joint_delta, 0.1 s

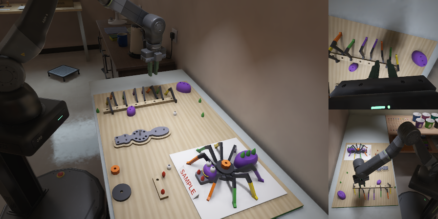R joints -47 49 73 3 59 87, 486 380 946, -4 3 -100, 67 75 -1, 21. Torso joints 503. Base. Camera 708 -548 1399, -14 81 -57, 98 19 2

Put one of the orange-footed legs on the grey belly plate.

R500522510501467497499 B500500500
